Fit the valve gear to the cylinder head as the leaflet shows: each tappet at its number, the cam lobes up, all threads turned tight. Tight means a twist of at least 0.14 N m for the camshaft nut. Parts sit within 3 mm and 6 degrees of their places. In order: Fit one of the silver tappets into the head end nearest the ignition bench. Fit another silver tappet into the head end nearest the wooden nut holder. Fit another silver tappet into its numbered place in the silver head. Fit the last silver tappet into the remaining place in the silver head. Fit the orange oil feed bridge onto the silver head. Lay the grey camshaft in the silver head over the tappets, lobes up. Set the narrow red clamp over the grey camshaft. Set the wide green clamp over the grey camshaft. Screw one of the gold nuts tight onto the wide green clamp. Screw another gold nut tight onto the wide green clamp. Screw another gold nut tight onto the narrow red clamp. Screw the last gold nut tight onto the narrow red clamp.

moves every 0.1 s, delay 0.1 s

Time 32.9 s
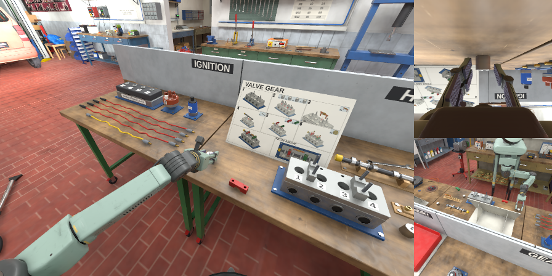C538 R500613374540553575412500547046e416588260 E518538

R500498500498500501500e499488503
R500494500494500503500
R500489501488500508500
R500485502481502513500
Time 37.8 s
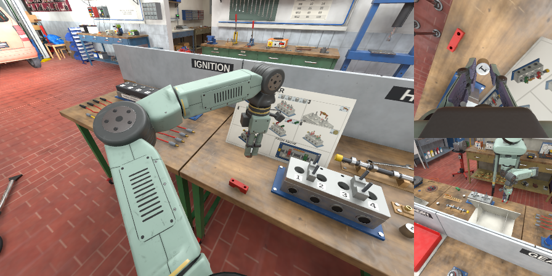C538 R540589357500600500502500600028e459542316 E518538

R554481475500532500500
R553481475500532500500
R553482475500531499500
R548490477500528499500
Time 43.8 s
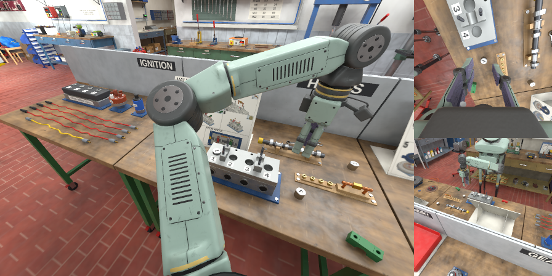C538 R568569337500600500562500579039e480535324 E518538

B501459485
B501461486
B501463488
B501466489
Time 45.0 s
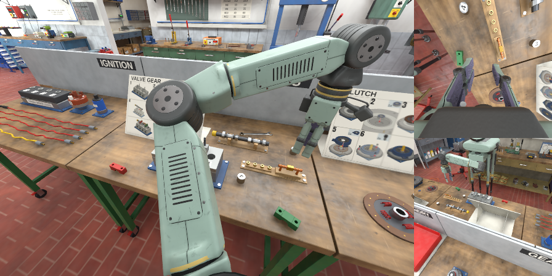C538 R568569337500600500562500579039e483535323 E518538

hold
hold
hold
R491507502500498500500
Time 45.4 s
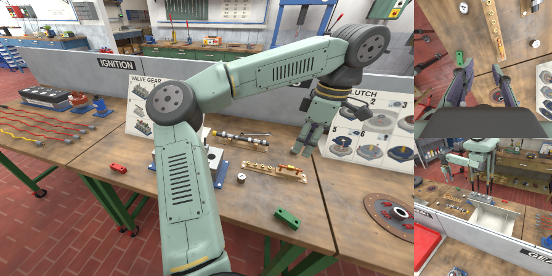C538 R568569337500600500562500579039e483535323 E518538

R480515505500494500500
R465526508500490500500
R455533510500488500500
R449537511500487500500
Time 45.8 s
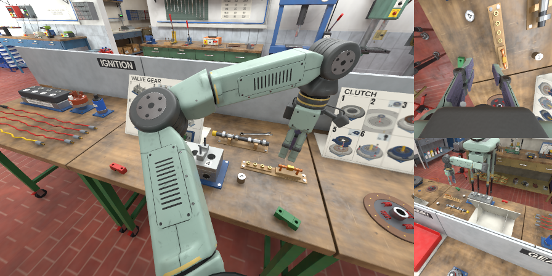C538 R555578340500600500552500586039e470540321 E518538

R448538512500486500500
R450537511500486500500
R455536510500487500500
R471531506500492500500
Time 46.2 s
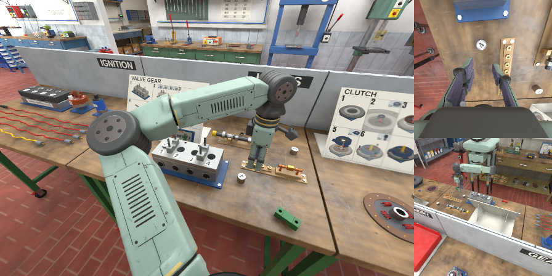C538 R536592344500600500536500593039e455547315 E518538

R487526503499497501500
R497517501
R499509501
R500502500
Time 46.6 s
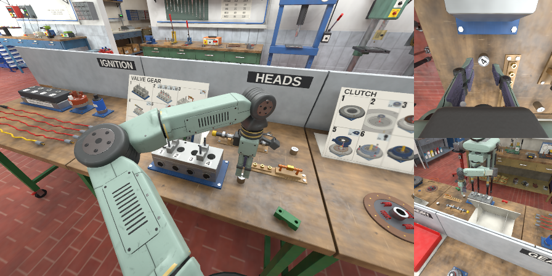C538 R531602345500600499531501595039e448553312 E518538

hold
hold
hold
R500510500500499500507
R500520500
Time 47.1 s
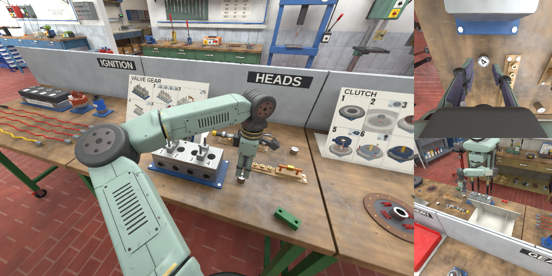C538 R531604345500600499531501595041e448554313 E518538

R500522501
R500517501
R500511500
R500505500
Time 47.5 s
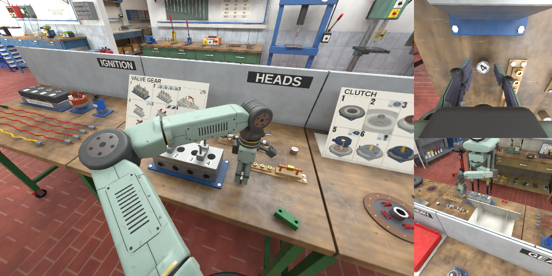C538 R531611345500600499530501595046e447557313 E518538

R500503500
hold
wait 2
R500500500500500500460
R500500500500500500460
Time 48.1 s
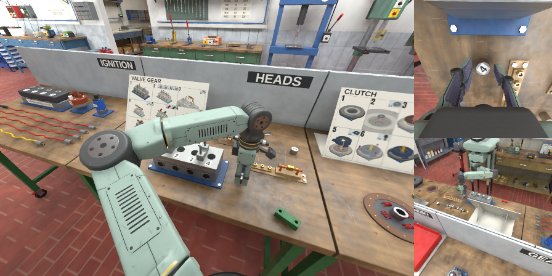C538 R531612345500600499530501595046e447558313 E518538

R500500500500500500460
R500500500500500500460
R500500500500500500464
hold
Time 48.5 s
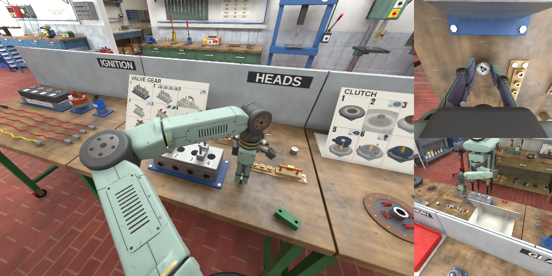C538 R531612345500600499530501595029e447558313 E518538

hold
hold
hold
hold
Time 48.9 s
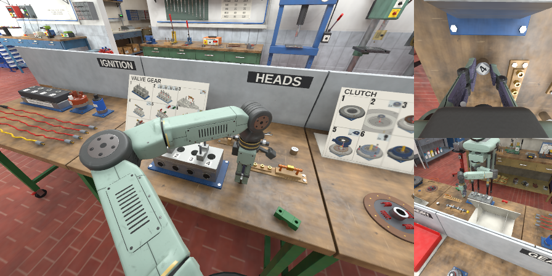C538 R531612345500600499530501595028e447558313 E518538

R500494500
R499485500
R494472502500498500500
R485460507500495500500
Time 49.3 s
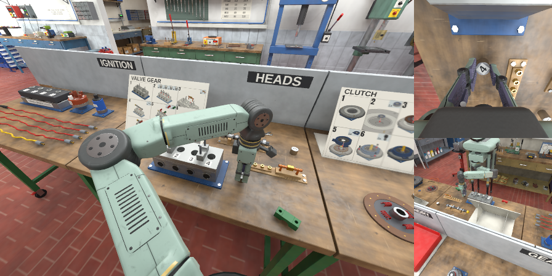C538 R531609345500600499530501595028e447556313 E518538

R477453510500493500500
R471451513500491500500
R467456514500491500500
R462460516500490500500
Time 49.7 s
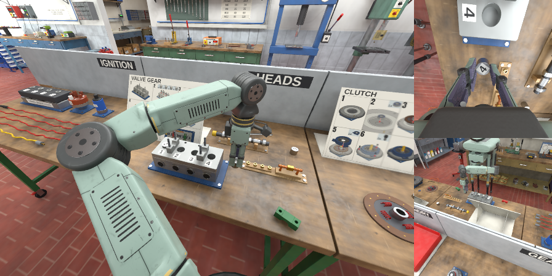C538 R522591349500600500521500598028e444548307 E518538

R460474515500491501500
R462495514500492501500
R471511510500494501500
R486518505
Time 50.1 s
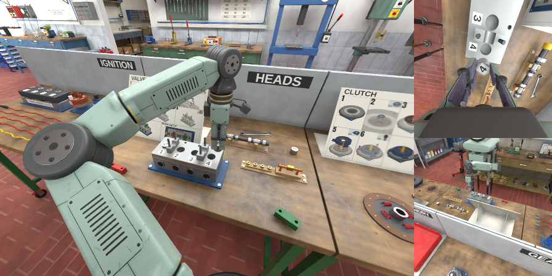C538 R506580355500600499509501600028e439545301 E518538

R497516501
R501510500
R500505500
hold
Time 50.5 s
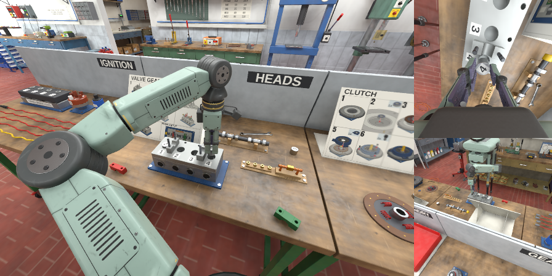C538 R502586356499600499506501600028e437548299 E518538

hold
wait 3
R501506501
R501513501
R501516501
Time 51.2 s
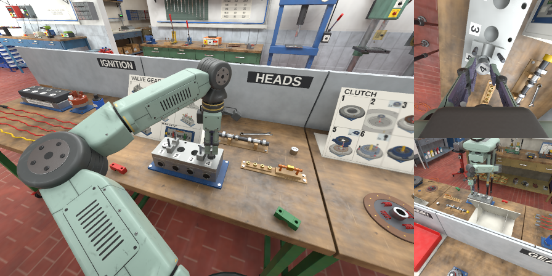C538 R502587357500600499506501600028e437549299 E518538

R500515500
R500513500
R501511500
R501506500
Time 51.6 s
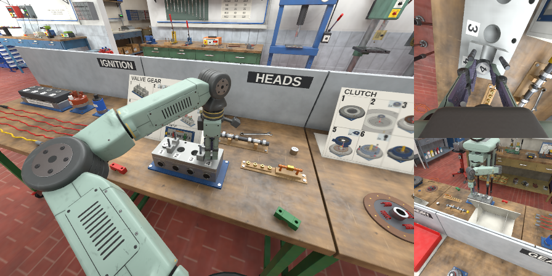C538 R503594357499600499506501600028e436552300 E518538

hold
hold
R500501500500500499511
hold
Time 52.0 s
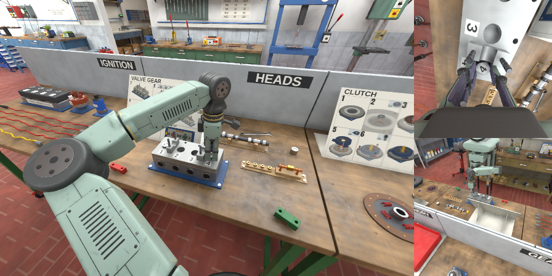C538 R503595357499600499506501600028e436553300 E518538

hold
hold
R500500500
hold
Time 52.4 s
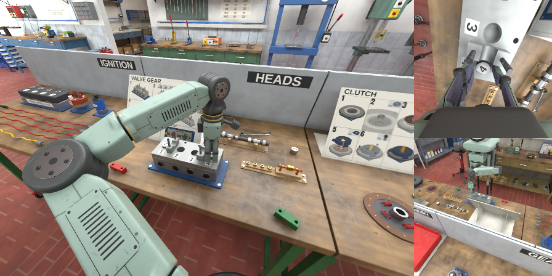C538 R503595357500600500506500600039e435553300 E518538

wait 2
R500498500
R500491500e500490500
R500482500e500480500
R500477500e500475500
R500478500e500477500
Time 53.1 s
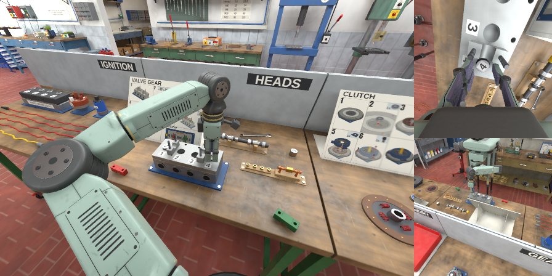C538 R503595357500600500506500600039e435553300 E518538

R500481500e500480500
R500487500e500487500
hold
hold
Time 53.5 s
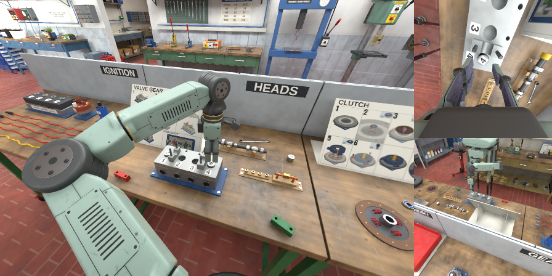C538 R503596357500600500506500600039e435553300 E518538

hold
hold
R501488500
R507478502
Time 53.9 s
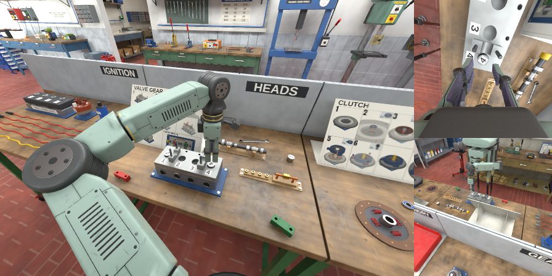C538 R503595357500600499506501600039e436552300 E518538

R528483507500502500500
R549498514500504500500
R561509517500505501500
R563513518500505500500
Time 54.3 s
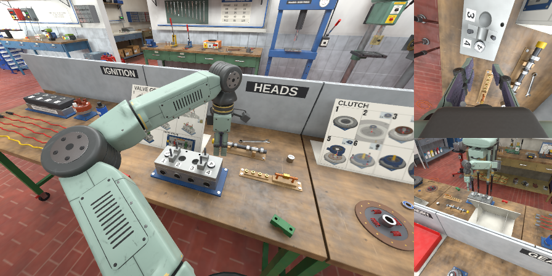C538 R513590360500600499509501600039e443549307 E518538

R563514517501505500500
R563515518501505500500
R564515518501505499500
R562515518501505499500
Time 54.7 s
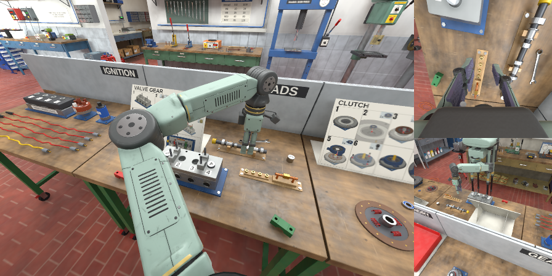C538 R543596368499600499517501599039e469550325 E518538

R563514517501505499500
R562514517501505500500
R563515518501505500500
R562515518501505499500
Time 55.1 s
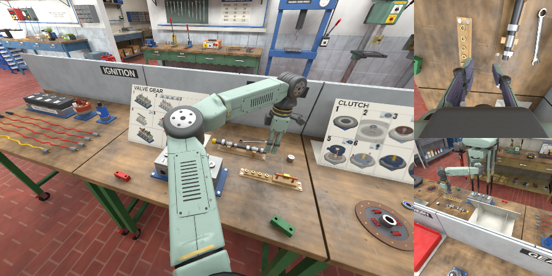C538 R569602376499600499524501597039e495554333 E518538

R561515518501505499500
R557516517501504499500
R540520511501503500500
R520522506
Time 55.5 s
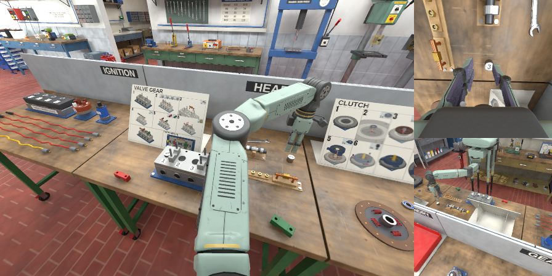C538 R591607382500600499530501595039e516557333 E518538

R506517504
R501510502
hold
hold
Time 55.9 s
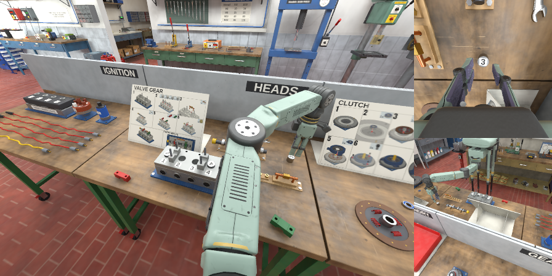C538 R597614383499600499531501595039e523561333 E518538

hold
R500500500
R500502500500500500507
R500510500
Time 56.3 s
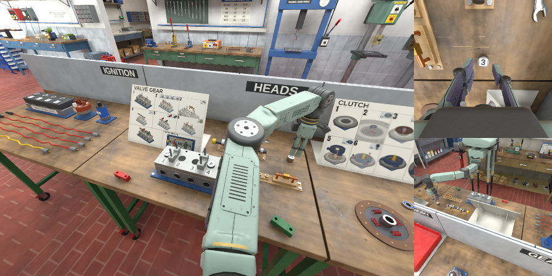C538 R596615383499600500531501595039e522561333 E518538

R499519500
R499521501
R500517500
R500510500
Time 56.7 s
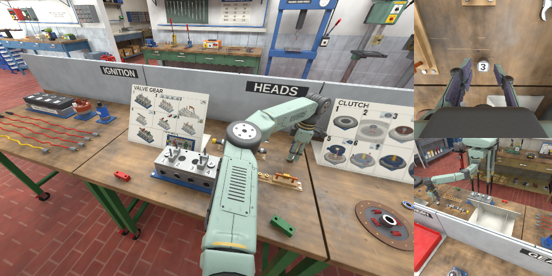C538 R596622384499600499531501595046e522565334 E518538

R500506500
hold
R500501500
hold
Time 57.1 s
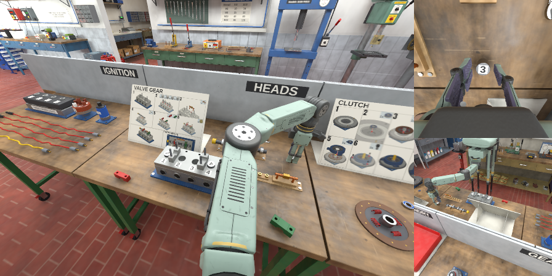C538 R596624384499600500531501595046e521566334 E518538

hold
R500500500500500500460
R500500500500500500460
R500500500500500500460
R500500500500500500460
hold
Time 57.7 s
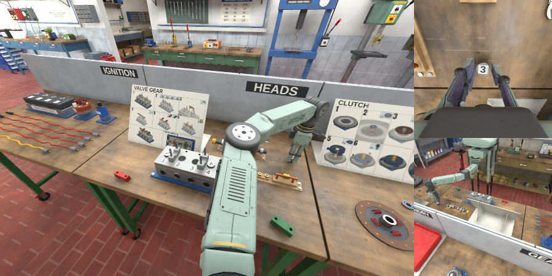C538 R596624384499600500531501595029e521566334 E518538

hold
hold
hold
hold
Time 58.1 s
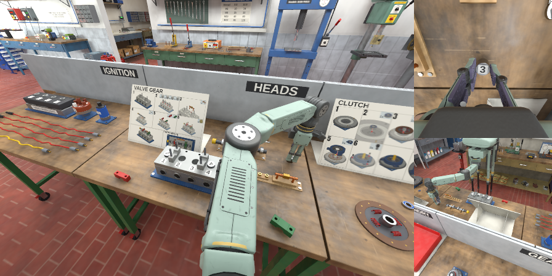C538 R596624384499600500531501595028e521566334 E518538

hold
R500493500
R500481500
R489470497
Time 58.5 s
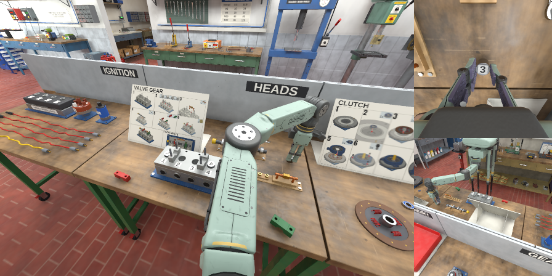C538 R596623384499600499531501595028e521565334 E518538

R469464491500502500500
R450464487500504500500
R443468485499504499500
R440474484499504500500
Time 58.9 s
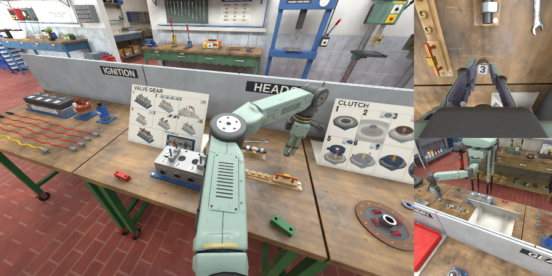C538 R585610380500600501534499594028e508558334 E518538

R438479485499504501500
R438481486499504501500
R436482485499504500500
R436482485499504500500
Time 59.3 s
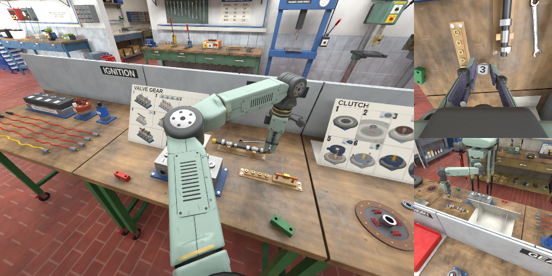C538 R557599373500600501540499592028e476551328 E518538

R435481485499504501500
R436481486499504501500
R437482486499505501500
R436482486499505500500
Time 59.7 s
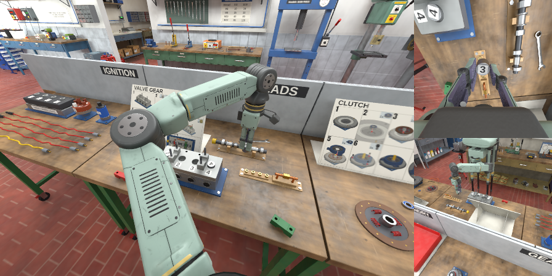C538 R530591367500600501545499589028e454549316 E518538

R437482485499504500500
R436482486499504501500e463489459
R437484487499504501500e468488459
R443498492499504501500e472500466
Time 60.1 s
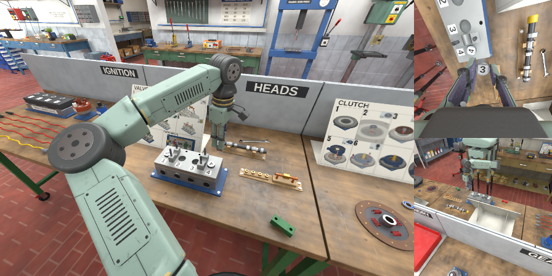C538 R507585362500600500550500587028e442547304 E518538

R456523502499503500500
R471539508499502500500e485519489
R488536505e492506492
R498525500e497498494
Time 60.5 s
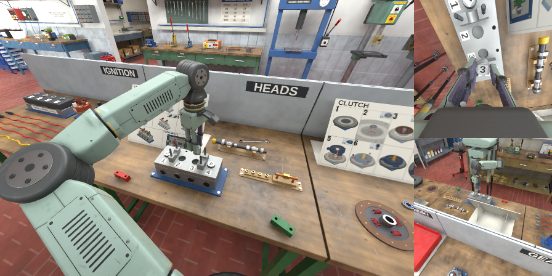C538 R488591361500600499554501584028e432551293 E518538

R500514499e499498497
R500506501
R500502501
hold
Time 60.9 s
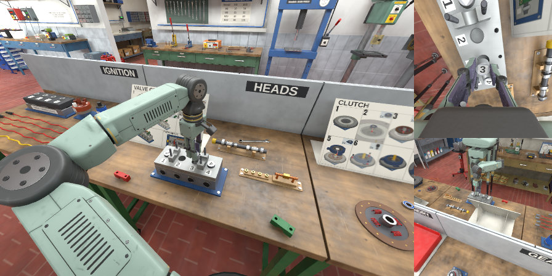C538 R487599362500600499554500584028e431551292 E518538

hold
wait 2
R499505500
R499511501
R499516501
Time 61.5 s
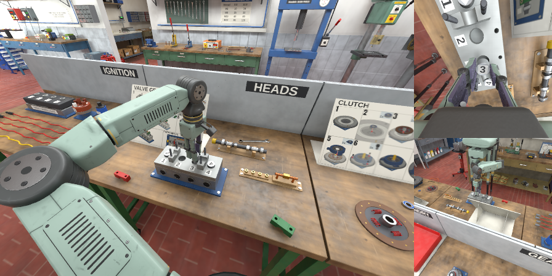C538 R487601362500600499554500584028e431552292 E518538

R500515501
R500513500
R500511500
R500506500
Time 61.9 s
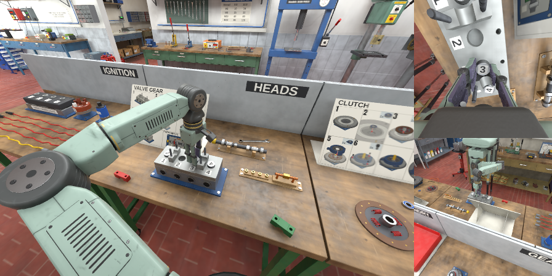C538 R487606362500600499554500584028e430554292 E518538

hold
hold
R500501499500500500511
hold
hold
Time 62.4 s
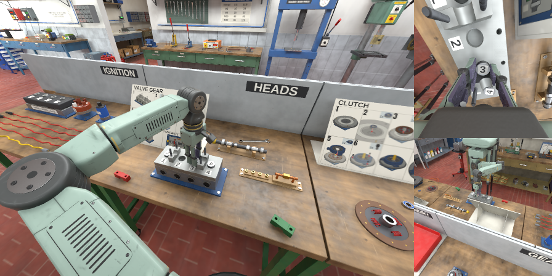C538 R487607362500600500554500584031e430555292 E518538

hold
hold
hold
R500494501
R500483501
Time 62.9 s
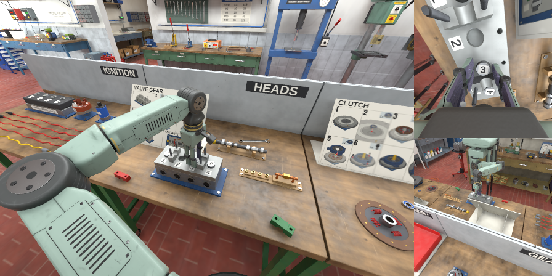C538 R487607362500600500554500584039e430555292 E518538

R503468501
R508453502
R522455505500499500500
R541467511500497500500
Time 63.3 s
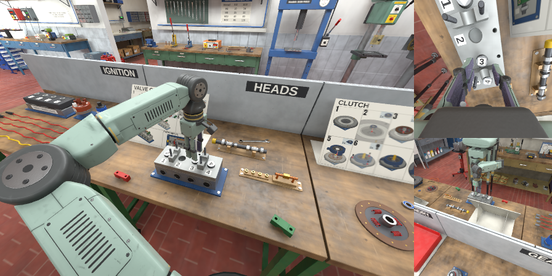C538 R489592363500600500554500584039e434547295 E518538

R555480515500496501500
R558485516500496501500
R558484515500497500500
R559483516501496499500
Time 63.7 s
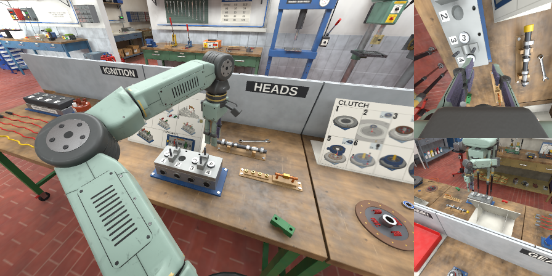C538 R511583369499600499549501587039e451540309 E518538

R559484516501496500500
R560485516500496500500
R559485515500497499500
R558485515501496499500
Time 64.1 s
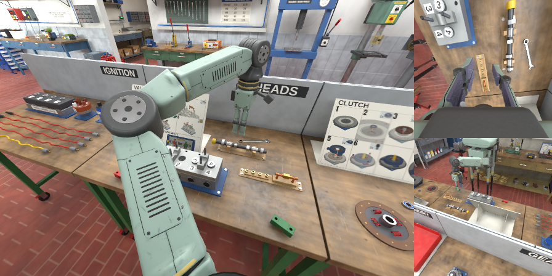C538 R536576375499600499544502590039e472536320 E518538

R557485515501496500500
R555485515501497500500
R544488512501497500500
R529492509
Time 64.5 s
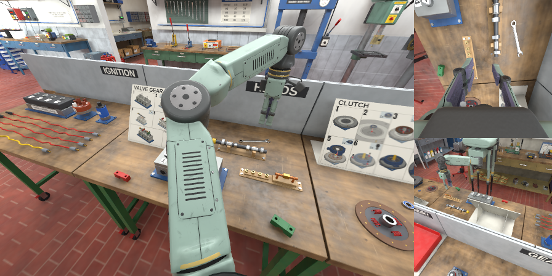C538 R557570381499600499540502591039e491535325 E518538

R515496505
hold
hold
hold
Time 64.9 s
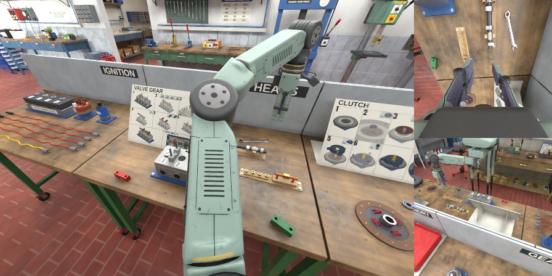C538 R565568383499600499539501592039e501535326 E518538

hold
B501501500
B502504500
B505509500
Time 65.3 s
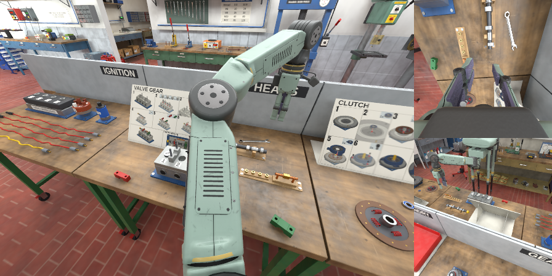C538 R565568383499600500539501592039e501535326 E518538

B508514500
B510519500
B512523500
R500500500 B515527500
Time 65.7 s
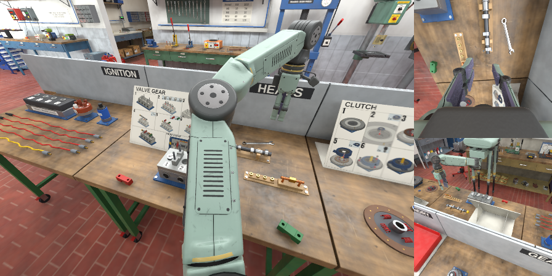C538 R565568383499600500539500592039e501535326 E518538

B517530501
B519534501
B521537500
B523540500
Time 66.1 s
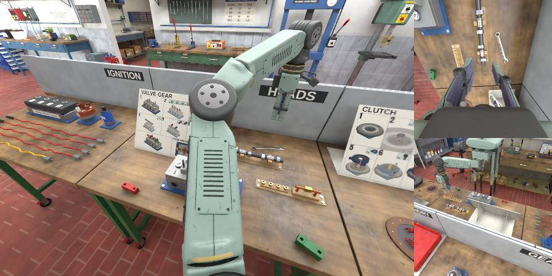C538 R565568383499600500539501592039e503535325 E518538

B523541500
B524543500
B525544500
B525545500
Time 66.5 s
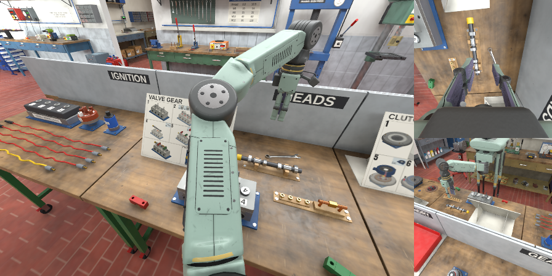C538 R565568383500600500539501592039e503535324 E518538

B525546500
B525545501
B524543501
B524543500
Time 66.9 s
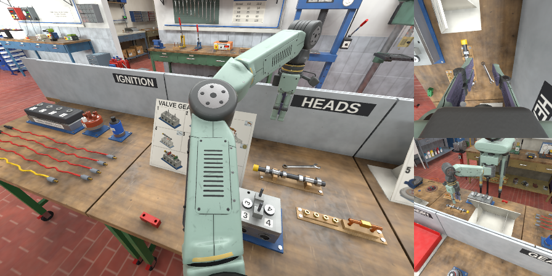C538 R565568383500600500539501592039e501535326 E518538

B523540500
B521537500
B520535500
B518533500
